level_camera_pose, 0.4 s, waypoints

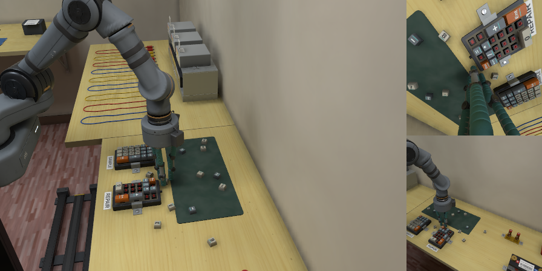R -120 669 811, 0 100 0, -93 0 -38, 21. Base. Camera 687, 0 54 84, 100 1 0
R470667453500600500407500462021 B500500500

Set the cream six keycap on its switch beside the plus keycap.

R470665453500600500407500462017
